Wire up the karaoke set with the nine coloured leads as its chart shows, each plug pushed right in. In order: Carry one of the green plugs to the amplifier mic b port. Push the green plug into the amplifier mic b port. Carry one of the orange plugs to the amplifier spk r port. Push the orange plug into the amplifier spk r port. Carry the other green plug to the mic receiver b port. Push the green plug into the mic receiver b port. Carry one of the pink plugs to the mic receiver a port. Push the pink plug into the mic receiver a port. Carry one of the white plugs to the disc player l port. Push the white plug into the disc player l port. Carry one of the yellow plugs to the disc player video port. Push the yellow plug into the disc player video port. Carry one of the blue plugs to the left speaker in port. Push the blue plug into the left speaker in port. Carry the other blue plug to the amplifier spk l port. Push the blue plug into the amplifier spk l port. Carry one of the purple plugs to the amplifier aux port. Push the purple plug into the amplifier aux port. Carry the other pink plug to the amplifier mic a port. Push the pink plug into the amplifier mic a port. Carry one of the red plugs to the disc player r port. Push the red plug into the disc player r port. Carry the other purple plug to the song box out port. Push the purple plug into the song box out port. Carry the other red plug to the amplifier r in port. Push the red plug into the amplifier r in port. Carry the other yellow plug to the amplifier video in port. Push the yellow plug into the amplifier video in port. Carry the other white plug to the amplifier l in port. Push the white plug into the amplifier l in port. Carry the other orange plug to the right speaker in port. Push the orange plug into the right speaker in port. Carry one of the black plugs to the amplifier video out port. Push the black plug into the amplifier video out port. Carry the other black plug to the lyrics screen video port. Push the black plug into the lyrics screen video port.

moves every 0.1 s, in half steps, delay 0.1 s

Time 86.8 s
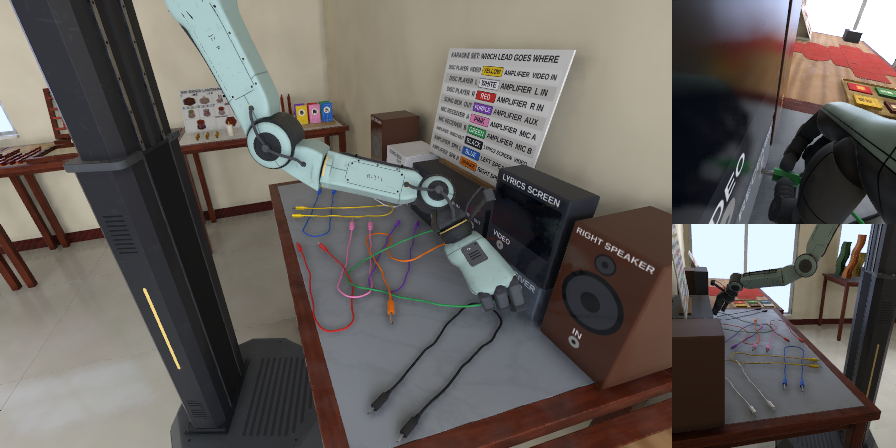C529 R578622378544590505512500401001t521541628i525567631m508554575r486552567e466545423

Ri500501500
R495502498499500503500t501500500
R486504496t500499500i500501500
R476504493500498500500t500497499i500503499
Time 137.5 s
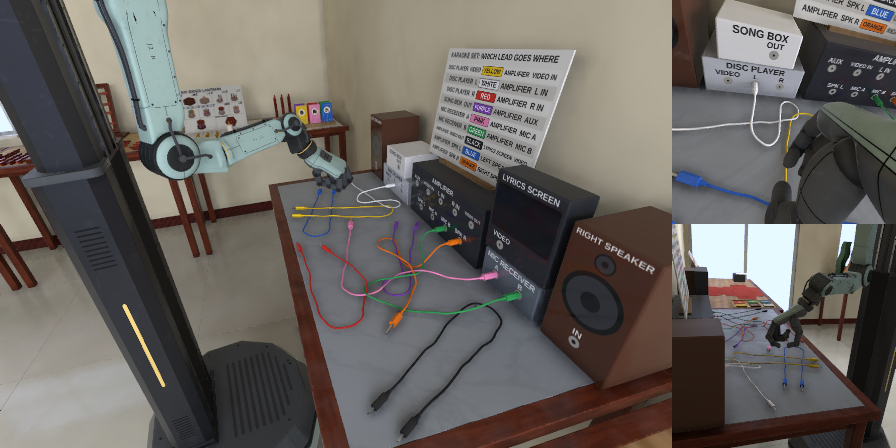C529 R490610509496595532598510484009t522536629i523576630m508553590r487548580e405550427

R491500493500454500500
R488500491500454500500
R488500489499454498500
R487500488499456498500
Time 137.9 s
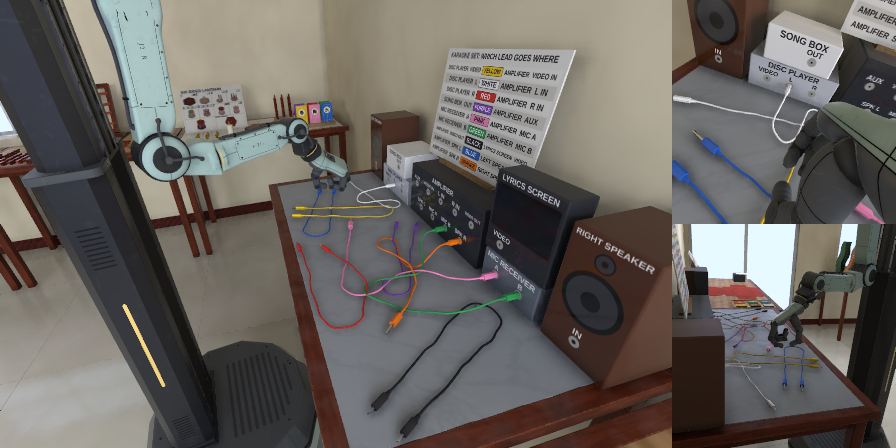C529 R488610507485595528597510520009t522536629i523576630m508553590r487548580e401550426

R485500486499454498500
R483500487499452498500
R480500486501452497500
R477502483501448497500
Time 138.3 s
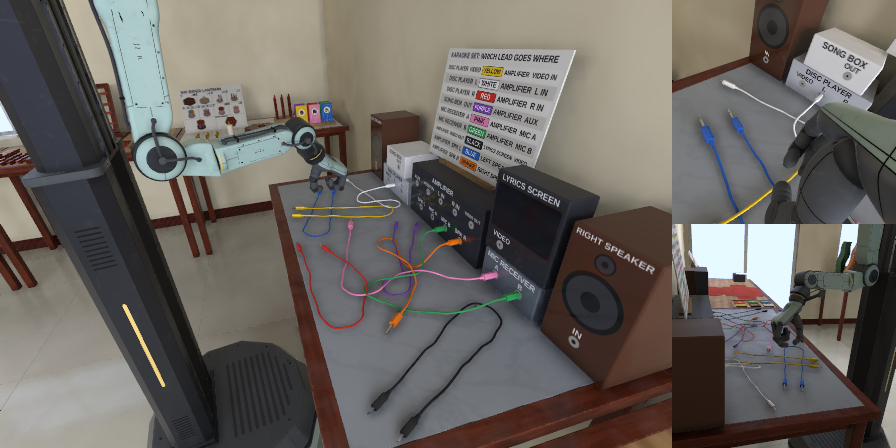C529 R484610504478595521584508553009t522536629i523576630m508553590r487548580e400550428

R474502481502446499500
R472500480504444499500
R469504477504444499500
R469508477504446499500
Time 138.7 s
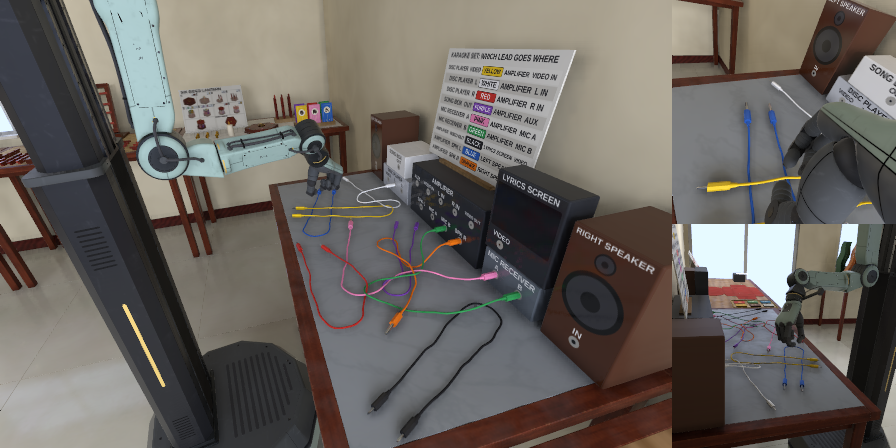C529 R478610500473596512556505583009t522536629i523576630m508553590r487548580e402550430

R471512478504452499500
R474522481504460501500
R480532486503468501500
R488536491501480502500
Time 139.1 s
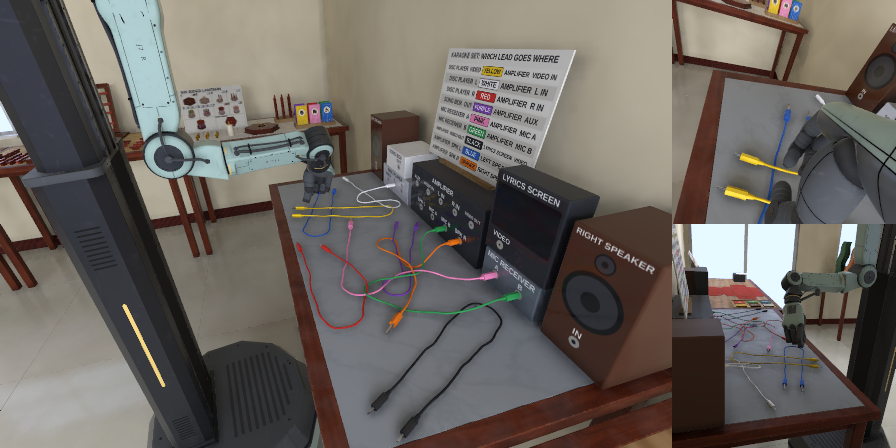C529 R472612495472596506526501597009t522536629i523576630m508553590r487548580e405550432

R494530496501492502500
R499516498500498500500
hold
hold
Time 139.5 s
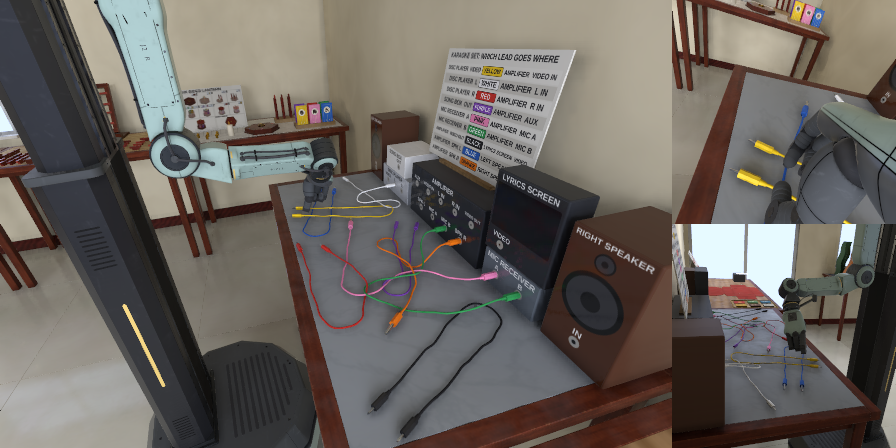C529 R470619494471596504513500599009t522536629i523576630m508553590r487548580e407550433

R486504503
R473510503
R467516503500502500500
R468520505
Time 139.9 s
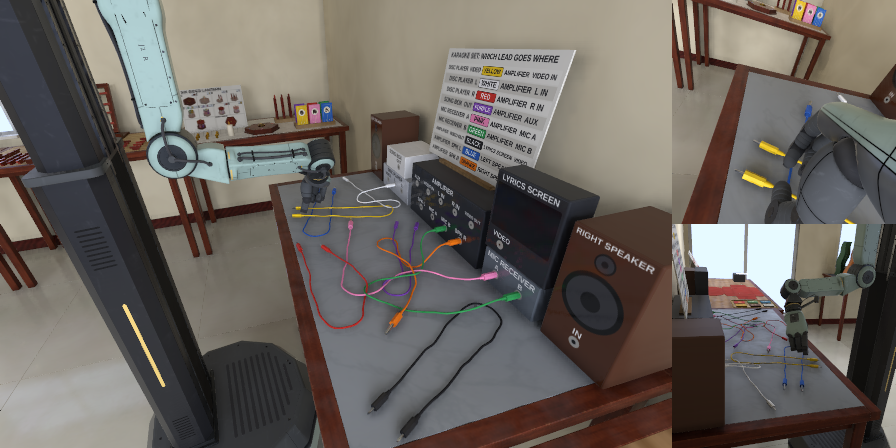C529 R467620494471596504513500599009t522536629i523576630m508553590r487548580e405550432

R476524504500502500500
R484526502
R492524501
R496520501
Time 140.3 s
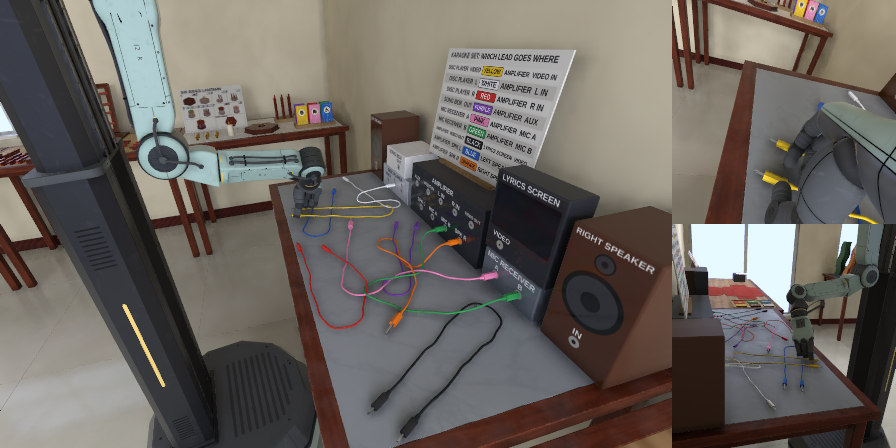C529 R461625495471596504514500599009t522536629i523576630m508553590r487548580e401550431

R498516501
R500510500
hold
hold
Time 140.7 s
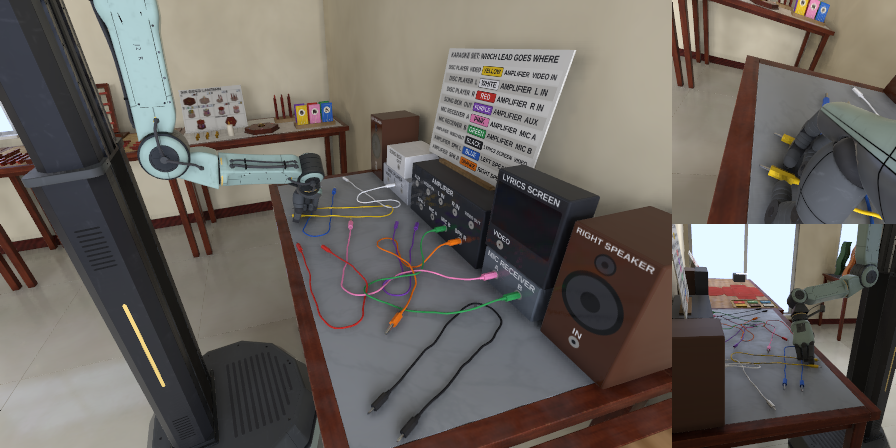C529 R461629495471596504514500599009t523537628i523576630m508553590r487548580e402550431

Rt500501499i501498499m500500499
Rt501509496i502491496m500500497r500501497
Rt501516493i503484492m500499496r500500496
R500502500t502518492i503483492m500500496
Rt501512495i502489495m500500496r500500497
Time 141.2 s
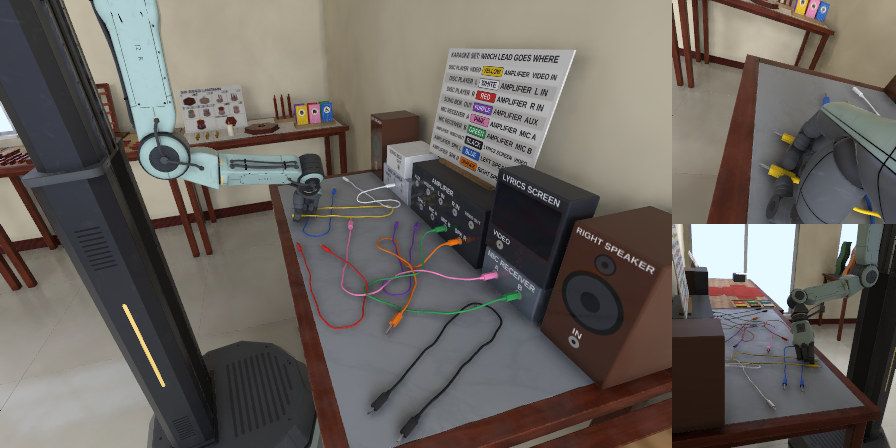C529 R461629495471596504514500599000t523543626i525569627m508553587r487549577e402550431

Rt500509497i501491497m500500496r500500497
R500502500t500504499i500495499m500500496r500500497
Ri500495498m500500496r500501497
Rt500506497i501493497m500500496r500501497
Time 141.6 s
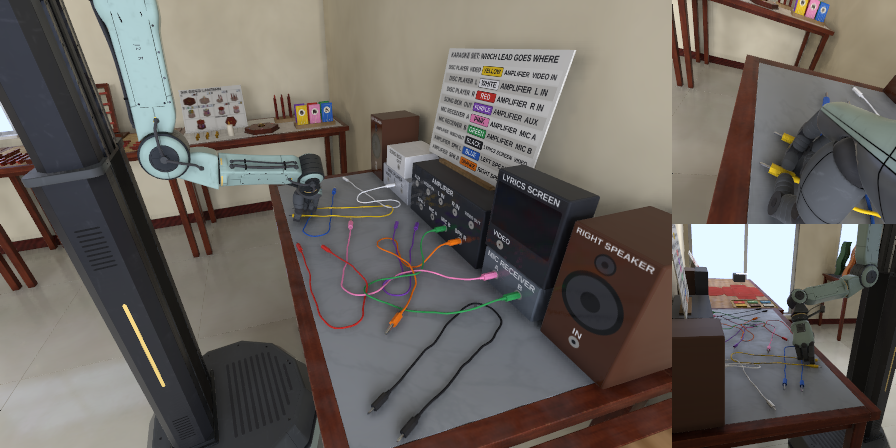C529 R461629495471596504514500599000t523545626i525569628m508552583r487549574e402550431

R500504500t501508496i502491495m500500496r500501497
Rt501510495i502490494r500501497
Rt501512494i502488493m500501498
R500502500t501514493i502486492r500501498
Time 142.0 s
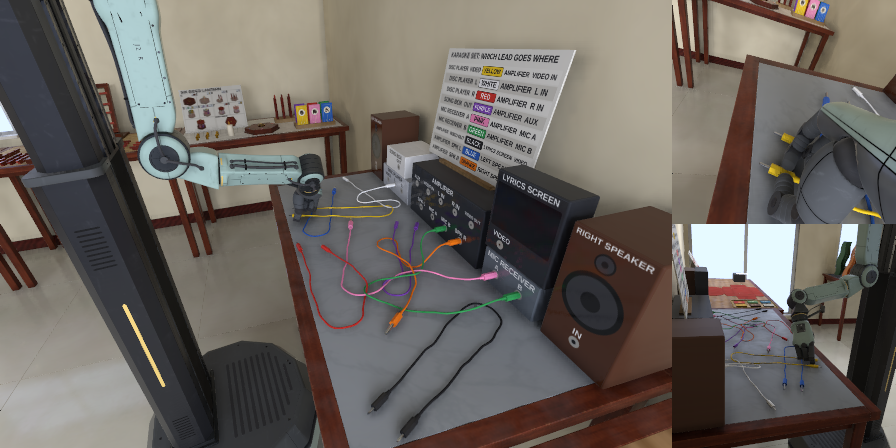C529 R461629495471596504514500599000t523544626i525569628m508553577r487550570e402550431

Rm500501499r500502498
Rt502517492i504483491
hold
R500504500
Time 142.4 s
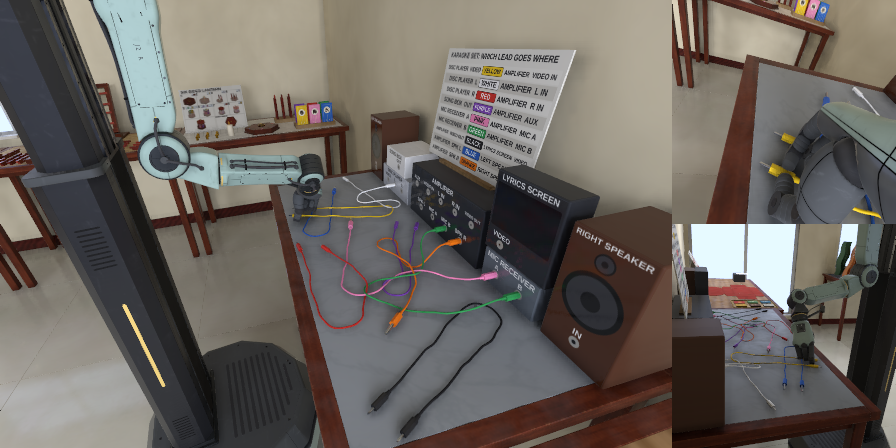C529 R461629495471596504514500599000t523545626i525569629m508554576r486552567e402550431

hold
hold
R503478501498504501500
R506454506496508501500
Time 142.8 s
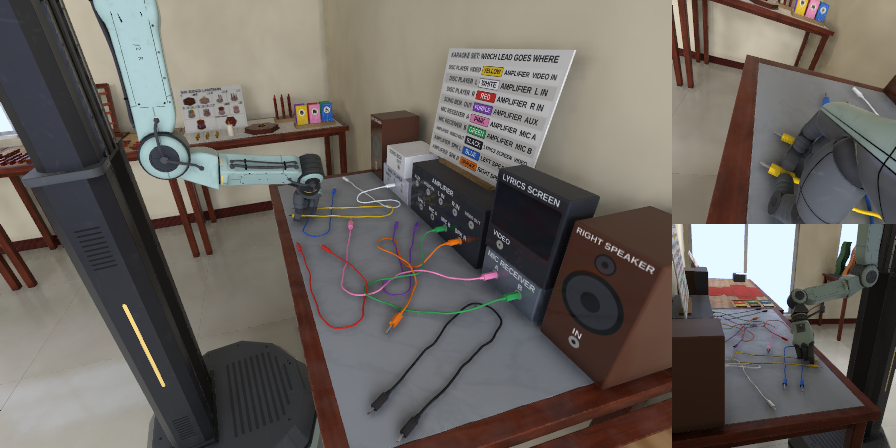C529 R461628495471596504515500599000t523545627i525568629m508554576r486552567e402550431

R517442517494522502500t501514492i503485491
R527438529492536503500t502516491i504484490
R533450535490544501500
R536466536490550501500
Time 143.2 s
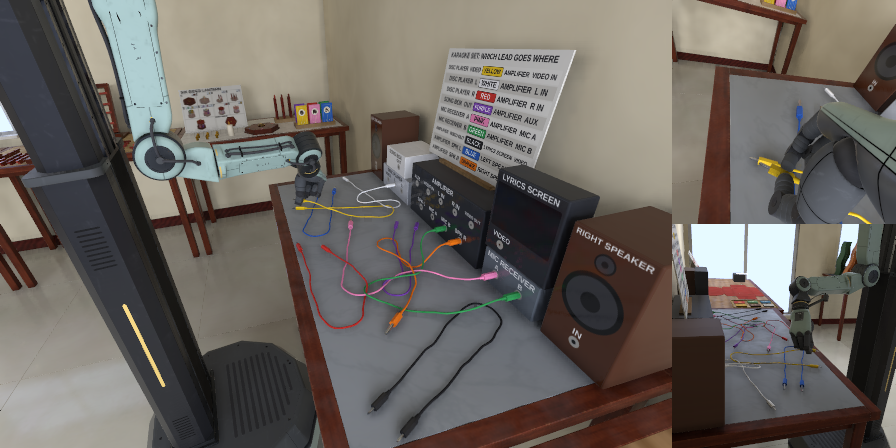C529 R466615500471595505535506593000t523545627i525568629m508554576r486552567e400550429

R533478533492552503500
R530486530495552504500
R524490527496550501500
R519494525498548501500
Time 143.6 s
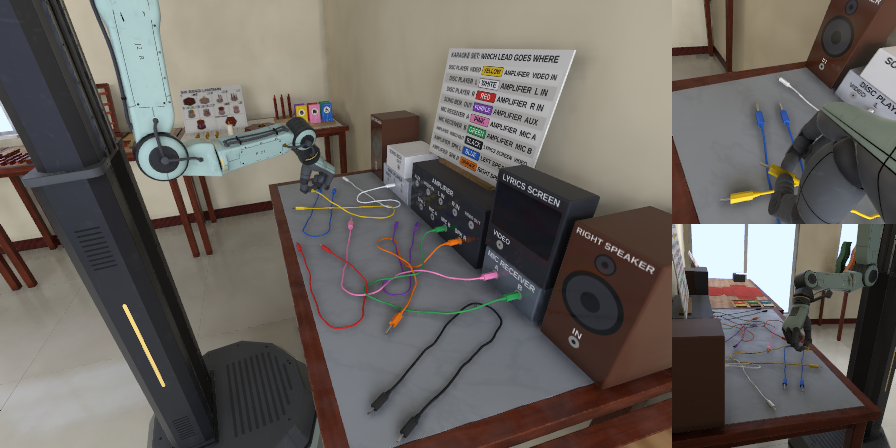C529 R473611507471595511568512572000t523545627i525568629m508554576r486552567e401550428

R515498520500548500500
R515500518500548500500
R514500516500548500500
R512500515499546498500
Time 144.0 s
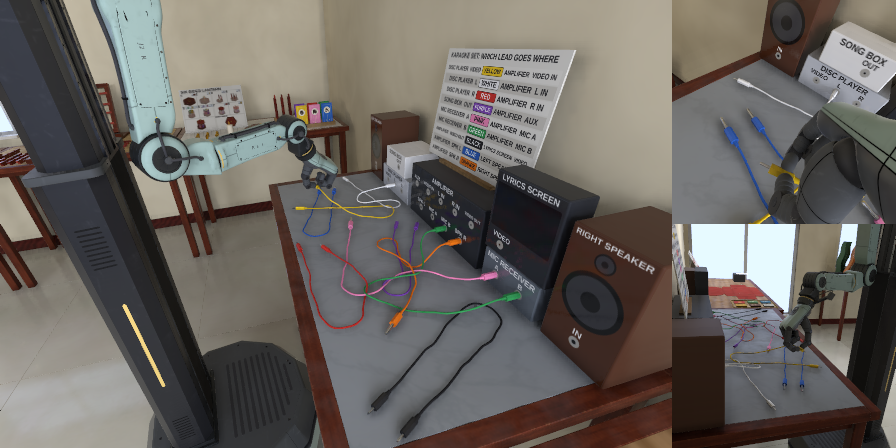C529 R477610512476595520590514542000t523545627i525568630m508554576r486552567e401550426

R511500513501546497500
R510500511502546499500
R508500512502548499500
R508500512501548497500
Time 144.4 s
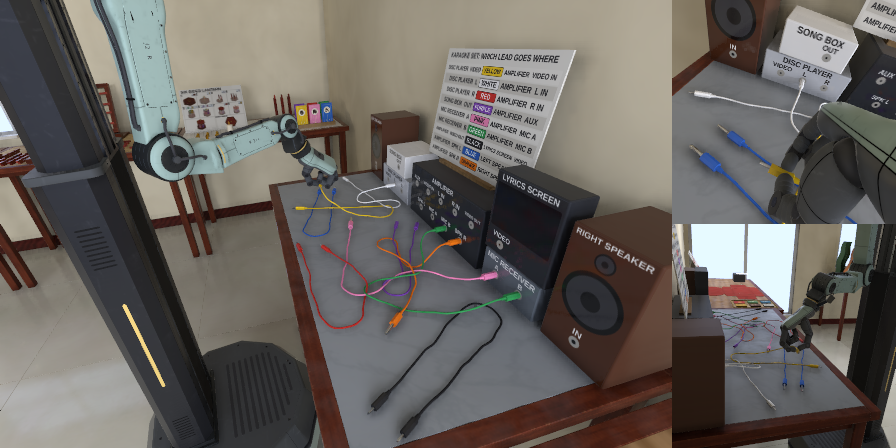C529 R480610515486595528599513508000t523545627i525568630m508554576r486552567e404550425

R508500510501550497500
R508500510501554497500
R508498512499556498500
R510498516499556498500
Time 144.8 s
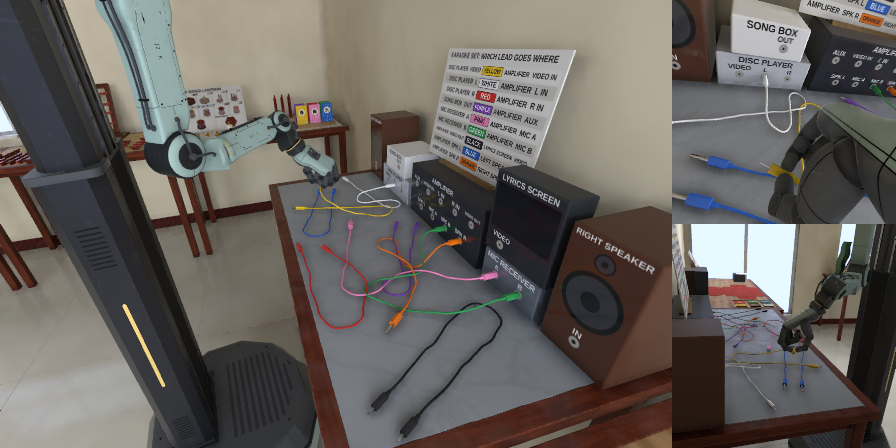C529 R482610518500595532594510468000t523545627i525568630m508554576r486552567e409550429

R512498517499558498500
R512498517497558499500
R511496519497556499500
R512496523498556501500
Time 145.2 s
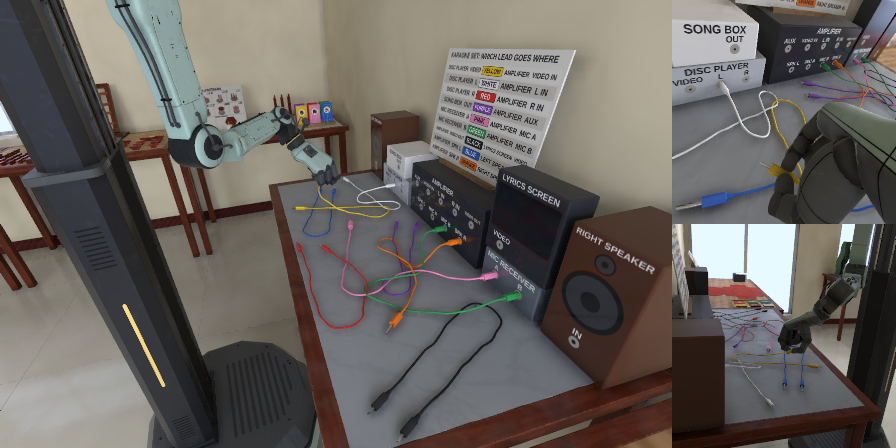C529 R485610521514595529575509435000t523545627i525568630m508554576r486552567e415550443

R512496523497554503500
R514496523497550503500
R514496521499544503500
R510496518499536503500
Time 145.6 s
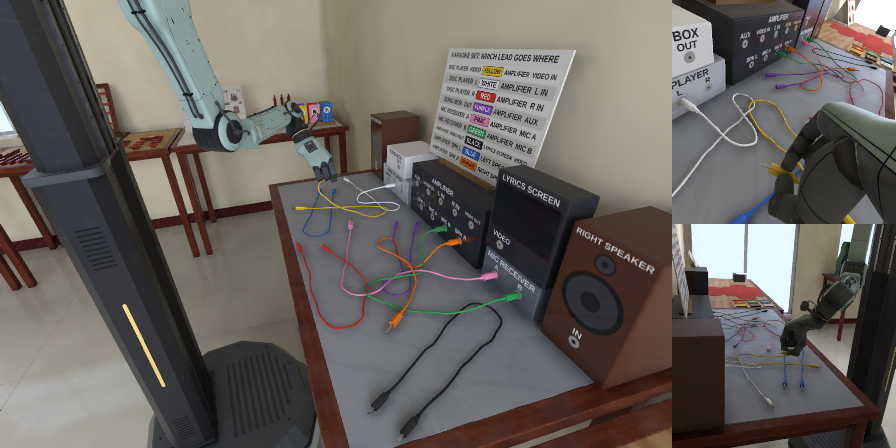C529 R489609526526595519539508408000t523545627i525568630m508554576r486552567e423546461

R508496512499526504500
R506498511499520504500t501515492
R504498505499512503500t501511495i503488492m500501499
Rt500506497i502491495m500501498r500500499
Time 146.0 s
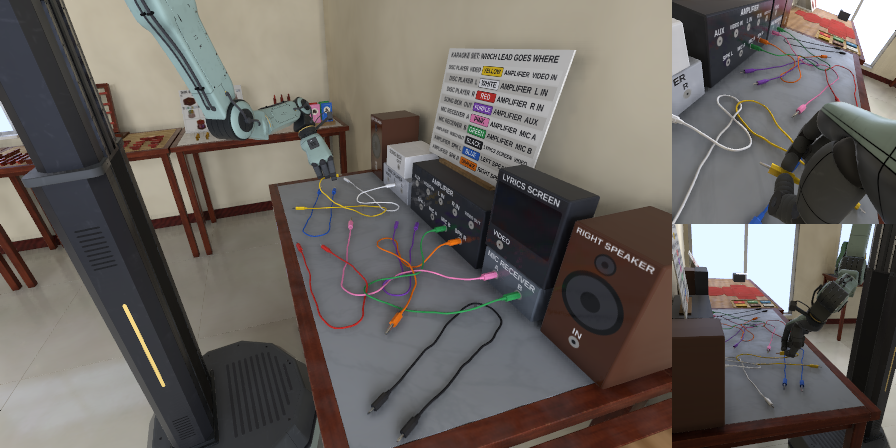C529 R490608528527595514521508403000t523545627i525568630m508554576r486552567e429542472

R500500500500500500500t500505498i502492496m500500499
hold
Rm500500501r500500501
B507500500
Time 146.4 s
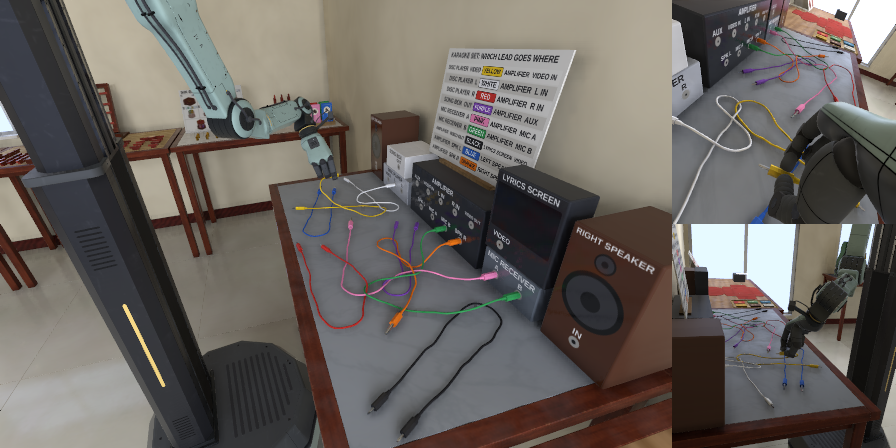C529 R490608528527595513519508402000t523544628i526568630m508554575r486552566e429542473

B520500500
B533500500
B542500500
B546500500
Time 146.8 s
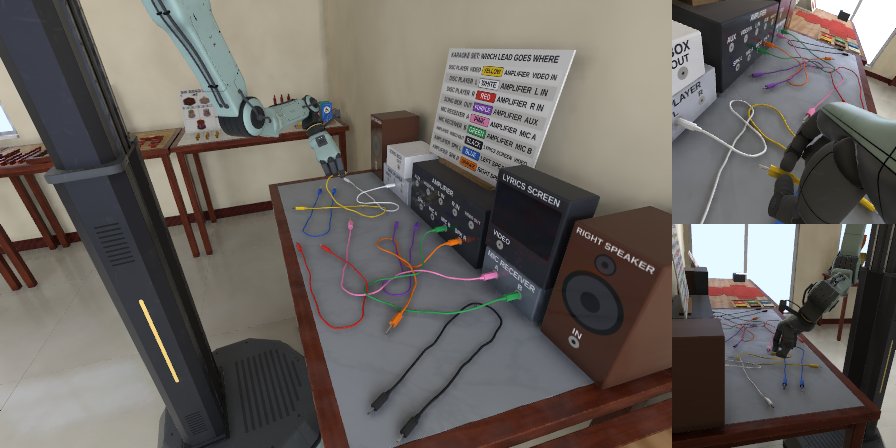C529 R500608532527595513520508402000t523544628i526568630m508555575r486552567e437542476

B544500500
B537500500
B525500500
hold
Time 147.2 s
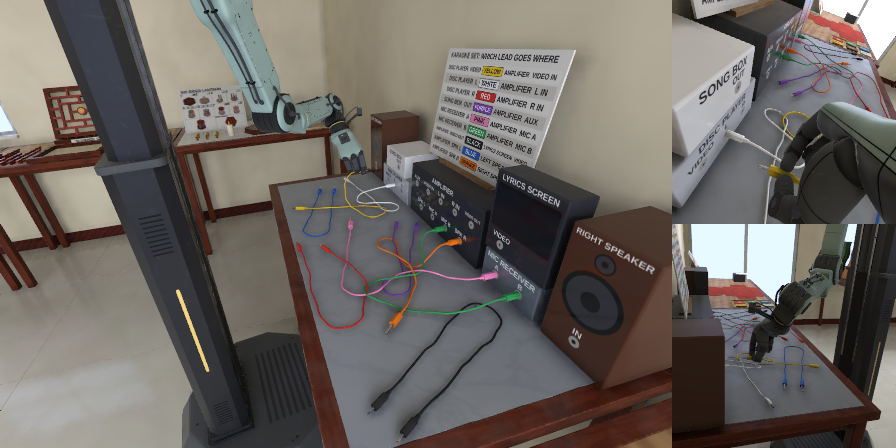C529 R517608539527596513520508402000t523544628i526568630m508555575r486552567e455542483

hold
hold
hold
hold
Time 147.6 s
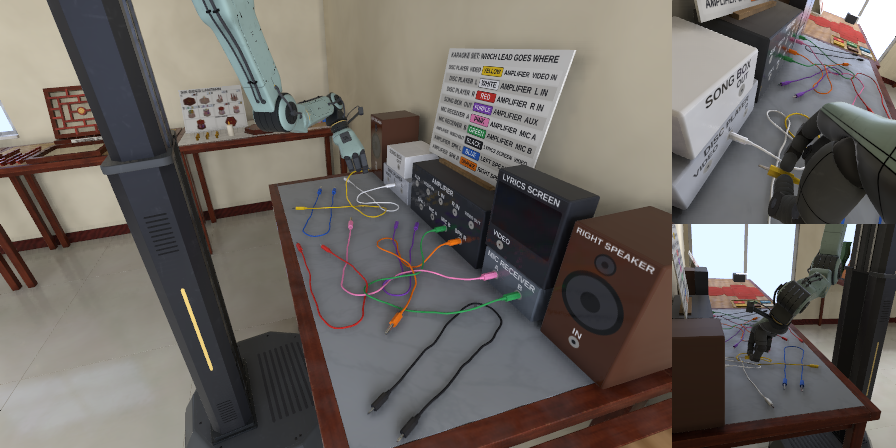C529 R517608539527595513520508402000t523544628i526568630m508555575r486552567e457542484

hold
hold
hold
hold
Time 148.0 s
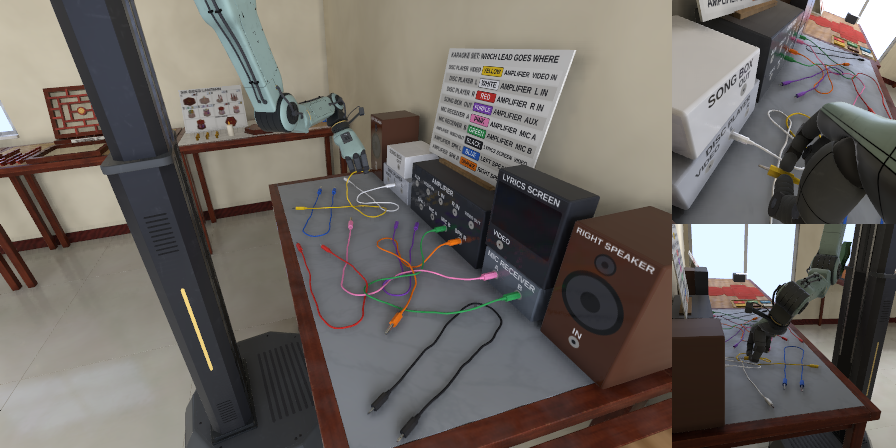C529 R518608539527595513520508402000t523544628i526568630m508555575r486552567e457542484

hold
hold
R511516502
R521532505500498500500
